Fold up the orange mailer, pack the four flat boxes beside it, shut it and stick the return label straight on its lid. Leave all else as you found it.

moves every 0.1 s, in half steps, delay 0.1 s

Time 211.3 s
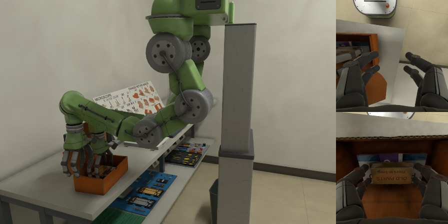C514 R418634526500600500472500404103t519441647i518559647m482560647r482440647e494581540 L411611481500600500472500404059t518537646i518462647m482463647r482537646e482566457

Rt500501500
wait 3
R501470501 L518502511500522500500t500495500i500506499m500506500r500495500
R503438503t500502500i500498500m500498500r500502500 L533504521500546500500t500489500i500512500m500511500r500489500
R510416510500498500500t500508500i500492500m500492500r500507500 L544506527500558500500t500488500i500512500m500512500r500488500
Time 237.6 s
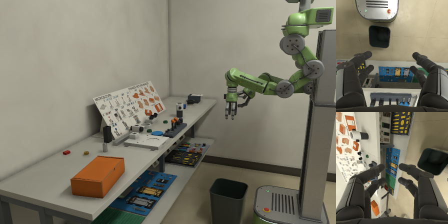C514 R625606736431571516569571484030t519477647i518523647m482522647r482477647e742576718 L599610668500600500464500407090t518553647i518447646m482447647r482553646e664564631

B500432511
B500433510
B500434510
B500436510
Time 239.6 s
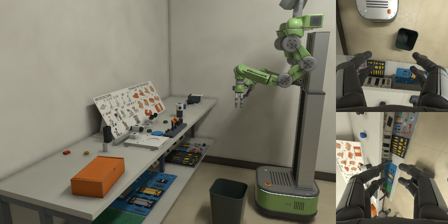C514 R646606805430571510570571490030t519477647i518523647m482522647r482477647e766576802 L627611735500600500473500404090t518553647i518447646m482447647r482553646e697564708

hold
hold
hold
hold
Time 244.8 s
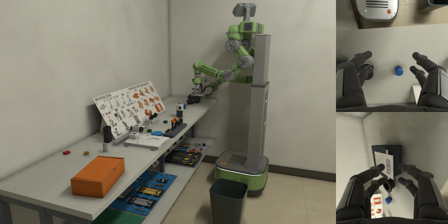C514 R588625916426562524559578481030t519477647i518523647m482522647r482477647e710581885 L563610849500600500454500411090t518553647i518447646m482447647r482553646e625565808

R473512509t500503500i500497500m500497500r500504500
R474504508t500505500i500495500m500495500r500506500
R476502506t500505500i500495500
R484500504t500505500i500495500m500495500r500506500
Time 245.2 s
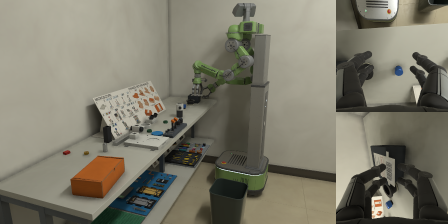C514 R581627918425561525558579481021t519482647i518518647m482518647r482482647e704583886 L563611849500600500454500411090t518553647i518447646m482447647r482553646e625565808

Rt500501500i500499500m500499500r500502500
Rt500507498i500490497m500490497r500511496
Rt500502500i500497500m500498500r500503500
Rt500504500i500496500m500496500r500504500
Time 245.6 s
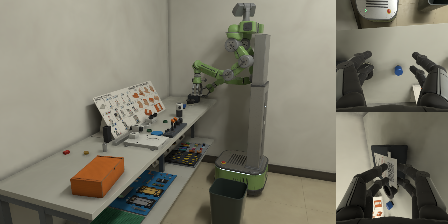C514 R581627918425562525559579481010t519487646i518512645m482512645r482489645e703583886 L563611849500600500454500411090t518553647i518447646m482447647r482553646e625565808

Rt500503501i500498501m500498501r500502501
Rt500504500i500496500r500504500
Rt500505500i500496500m500496500r500504500
Rt500505500i500496500m500496500r500504500
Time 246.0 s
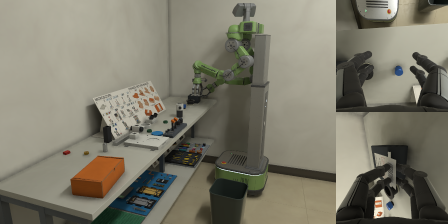C514 R581627918425562525559579481003t519491646i518510646m482510646r482491646e703583886 L563611849500600500454500411090t518553647i518447646m482447647r482553646e625565808

Rt500504500i500496500m500496500r500504500
Rt500499500i500499500m500495500r500499500
Rt500506497i500491496m500491496r500509496
Rt500515492i500479489m500479489r500522488
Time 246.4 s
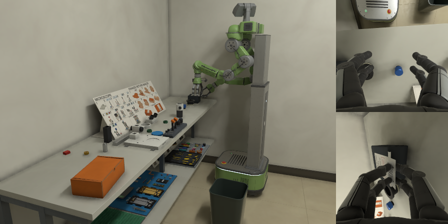C514 R581626918425561525558579481000t519492646i518507646m482507646r482492646e703583886 L563611849500600500454500411090t518553647i518447646m482447647r482553646e625565808

Rt500524486i500469480m500470480r500533479
Rt500524486i500469480m500470480r500533478
Ri500471481
Rt500522487
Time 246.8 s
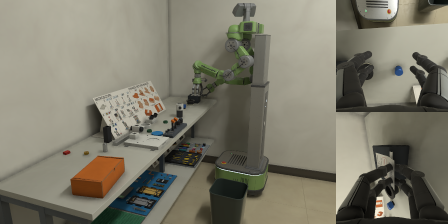C514 R581626918425561525558579481000t519495645i518506645m482505645r482494645e703583886 L563611849500600500454500411090t518553647i518447646m482447647r482553646e625565808

R504506499
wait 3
R504496499
R507482499
R509466497
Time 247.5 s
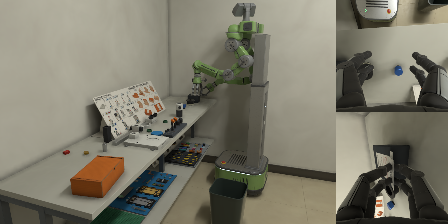C514 R581624918425561525558579481000t519495645i518505645m482505645r482495645e703583886 L562611849500600500454500411090t518553647i518447646m482447647r482553646e625565808

R510452496499500499500
R507442499
R504434499
R503434500
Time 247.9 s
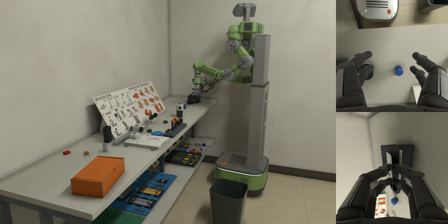C514 R582613918425562524559579481000t519495645i518505645m482505645r482495645e704582886 L563611849500600500454500411090t518553647i518447646m482447647r482553646e625565808

R501436499
R501444499
R503456497
R504476499
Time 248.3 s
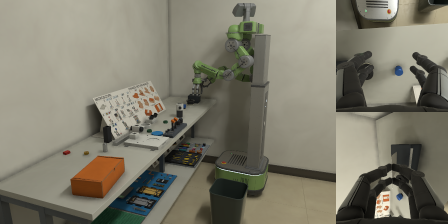C514 R583601917425562524559579480000t519495645i518505645m482505645r482495645e702582886 L563611849500600500454500411090t518553647i518447646m482447647r482553646e625565808

R503490500
Ri500472483m500472483
hold
hold
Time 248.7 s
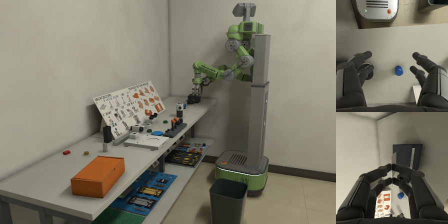C514 R583600918425562524559579481000t519495645i518505645m482505645r482495645e702582886 L563611849500600500454500411090t518553647i518447646m482447647r482553646e625565808

hold
hold
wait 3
B498501500
B491505500
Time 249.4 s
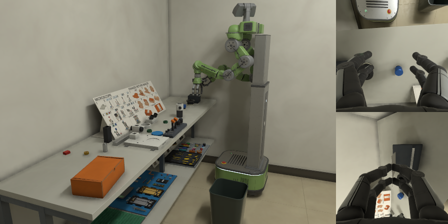C514 R583600917425562524559579480000t519495645i518505645m482505645r482495645e702582886 L563611849500600500454500411090t518553647i518447646m482447647r482553646e625565807

B483511500
B475516500
B469520500
B462524500
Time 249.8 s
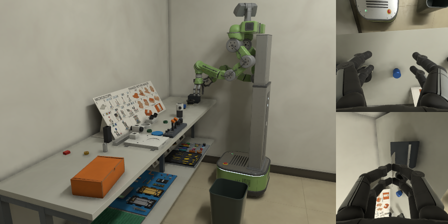C514 R587600910425562524559578480000t519495645i518505645m482505645r482495645e708582876 L567611841500600499454500411090t518553647i518447646m482447647r482553646e632564797

B457528500
B452531500
B448533500
B445535500
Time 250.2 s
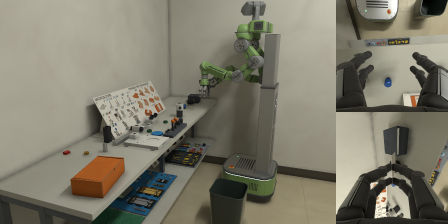C514 R599600890425562524559579480000t519495645i518505645m482505645r482495645e720582855 L578611821500600500454500411090t518553647i518447646m482447647r482553646e643565777

B442537500
B440538500
B439539500
B439539500
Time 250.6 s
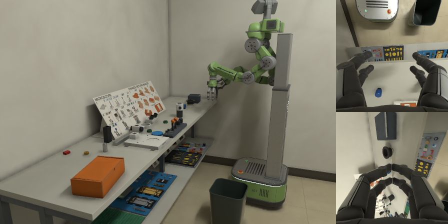C514 R615600861425562524559579481000t519495645i518505645m482505645r482495645e735582829 L595611792500600500454500411090t518553647i518447646m482447647r482553646e658565751

B441538500
B444536500
B446535500
B449532500
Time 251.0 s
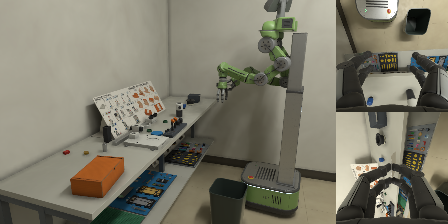C514 R628600838425562524559579481000t519495645i518505645m482505645r482495645e749582804 L608610769500600500454500411090t518553647i518447646m482447647r482553646e672565725

B455529500
Rt500522486i500473483m500473483r500532478 B461525500
B466522500
B472517500
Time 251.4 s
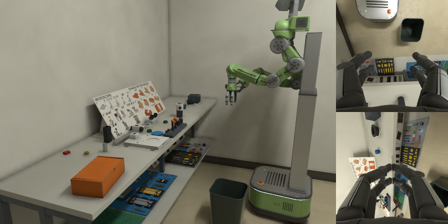C514 R639600819425562525559579481000t519495645i518505645m482505645r482495645e759582786 L619610750500600500454500411090t518553647i518447646m482447647r482553646e682565707

B480513500
B487508500
R497502506499500499500 B494504500
B498504500
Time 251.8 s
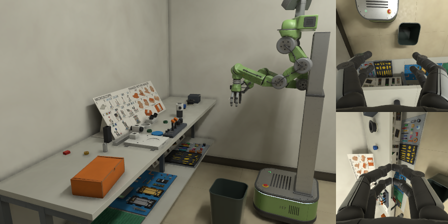C514 R644600810425562524559579481000t519495645i518505645m482505645r482495645e763582780 L624610741500600500454500411090t518553647i518447646m482447647r482553646e686565701

B498510501
B494519502
B491527503
B489535504
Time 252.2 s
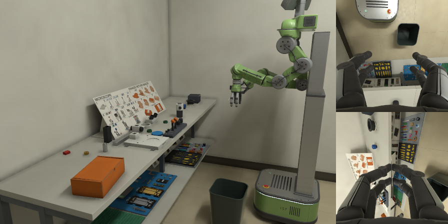C514 R642601807426563523559578480000t519495645i518505645m482505645r482495645e761582773 L622611738500600499454499411090t518553647i518447646m482447647r482553646e685565694

B486542505
B484548506
B483552507
B482557507
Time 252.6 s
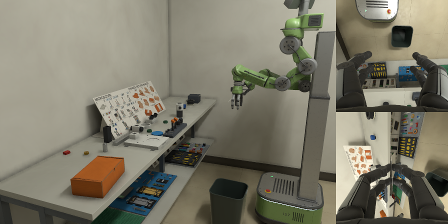C514 R638600785425562523559578481000t519495645i518505645m482505645r482495645e757582753 L619611716500600500456500410090t518553647i518447646m482447647r482553646e682565672

B481561507
B479564508
B479566509
B478567509
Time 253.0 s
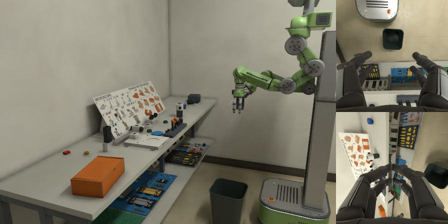C514 R632600756425562521560578483000t519495645i518505645m482505645r482495645e752582726 L615611686500600500458500409090t518553647i518447646m482447647r482553646e679565644

B479566508
B479565508
B480562508
B481559507
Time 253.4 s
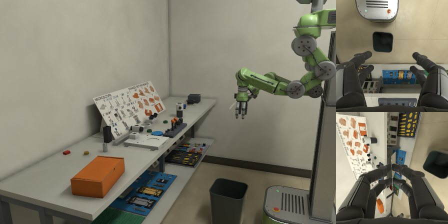C514 R626600720424562519560578485000t519495645i518505645m482505645r482495645e747582697 L611611650500600500460500408090t518553647i518447646m482447647r482553646e676565613

B483554506
B484550506
Ri500473484r500533477 B486544506
B488537505
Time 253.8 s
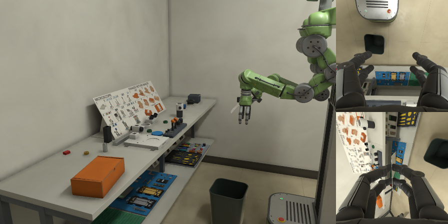C514 R622600696424562518561578486000t519495645i518505645m482505645r482495645e743582675 L608611625500600500462500407090t518553647i518447646m482447647r482553646e674565590

B490530504
B493522503
B496514501
B498506500
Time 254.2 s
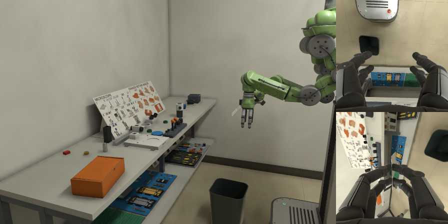C514 R621600684424562517561578486000t519495645i518505645m482505645r482495645e742582665 L608611614500600500463500407090t518553647i518447646m482447647r482553646e674565579

B501503500
B504505500
B507509500
B510513500
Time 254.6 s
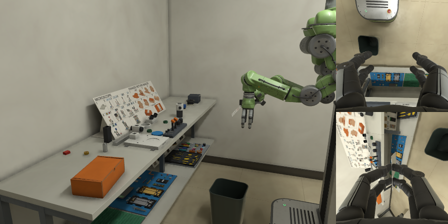C514 R619600684423562517561578486000t519495645i518505645m482505645r482495645e740582663 L606610613500600499463500407090t518553647i518447646m482447647r482553646e672565578

B514518501
B517522500
B520526500
B522528500
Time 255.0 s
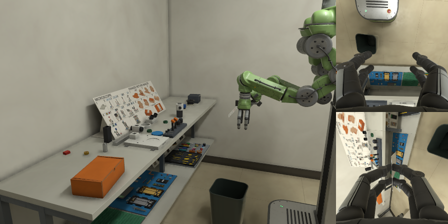C514 R611600678424562517561578486000t519495645i518505645m482505645r482495645e730582658 L598610608500600500463500407090t518553647i518447646m482447647r482553646e662565572

B525532500
B527535500
B530539500
B533542500
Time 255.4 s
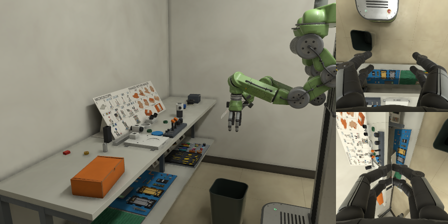C514 R595600670424562517561578486000t519495645i518505645m482505645r482495645e714582648 L582610599500600500463500407090t518553647i518447646m482447647r482553646e646565563

B535545500
B537547500
B539549500
B541552500
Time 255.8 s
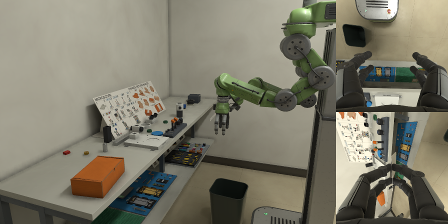C514 R574600657424562517561578486000t519495645i518505645m482505645r482495645e692582636 L561611587500600500463500407090t518553647i518447646m482447647r482553646e624565550

B542554500
B543556500
B545557500
B546558501
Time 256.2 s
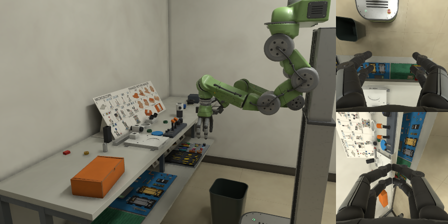C514 R545600641424562517561578486000t519495645i518505645m482505645r482495645e666582621 L532610570500600500463500407090t518553647i518447646m482447647r482553646e598565535

B546559501
B547560500
B547560500
B547561500
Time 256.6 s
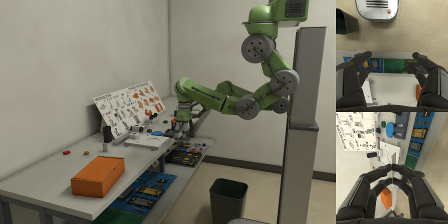C514 R520600627424562517561578486000t519495645i518505645m482505645r482495645e638582605 L507611556500600500463500407090t518553647i518447646m482447647r482553646e570565519

B547560500
B547560500
B546559500
Rt500523486i500474485m500473484r500533476 B545558500
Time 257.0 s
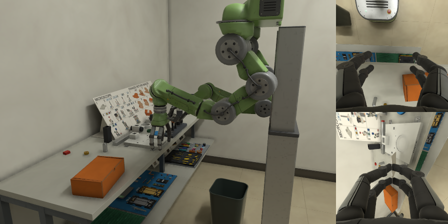C514 R492600610424562517561578486000t519495645i518505645m482505645r482495645e610582589 L479611540500600500463500407090t518553647i518447646m482447647r482553646e542565503

B545557500
B544556500
B541553500
B540551500
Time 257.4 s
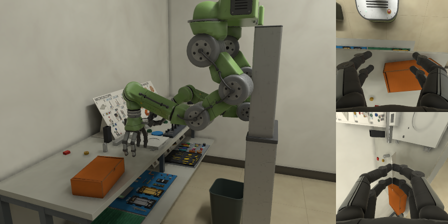C514 R465600595424562517561578486000t519495645i518505645m482505645r482495645e584582574 L452611524500600500463500407090t518553647i518447646m482447647r482553646e516565488

B538549500
B537547500
B534544500
B532541500
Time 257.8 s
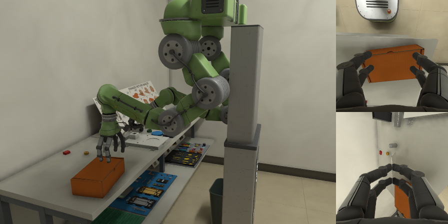C514 R443600582424562517561578486000t519495645i518505645m482505645r482495645e562582561 L429611511500600500463500407090t518553647i518447646m482447647r482553646e494565475

B530538500
B527535500
B524531500
B521528500
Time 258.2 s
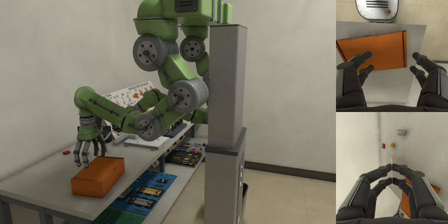C514 R423600571424562517561578486000t519495645i518505645m482505645r482495645e545582551 L410611500501600500463500407090t518553647i518447646m482447647r482553646e477565465

B519524501
B516520500
B513516500
B510512500
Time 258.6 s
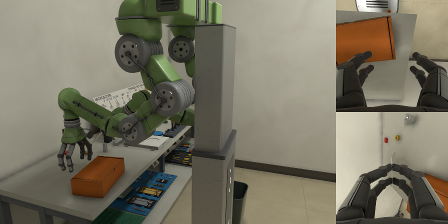C514 R414600565424562517561578486000t519495645i518505645m482505645r482495645e535582546 L401611495500600500463500407090t518553647i518447646m482447647r482553646e467565460

B506508500
B503504500
hold
hold
